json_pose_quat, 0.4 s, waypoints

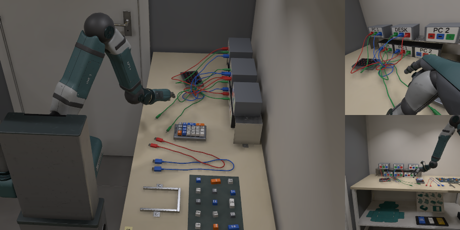R 505 -286 115, 71 12 -69, 17 -98 1, 71, tips 15 -12 123, 15 106 123, 7 43 74. Base. Camera -1041 -427 1184, 80 5 -60, 6 -100 0
{"arm": {"position": [0.505, -0.286, 0.115], "rotation": [0.029, -0.917, -0.082, -0.390], "gripper": 0.071, "thumb": [0.015, -0.012, 0.123], "index": [0.015, 0.106, 0.123], "middle": [0.007, 0.043, 0.074]}, "base": [0.000, 0.000, 0.000]}

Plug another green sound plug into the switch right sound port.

{"arm": {"position": [0.507, -0.272, 0.088], "rotation": [0.029, -0.918, -0.085, -0.386], "gripper": 0.045, "thumb": [0.016, 0.007, 0.120], "index": [0.015, 0.088, 0.121], "middle": [0.007, 0.044, 0.074]}}
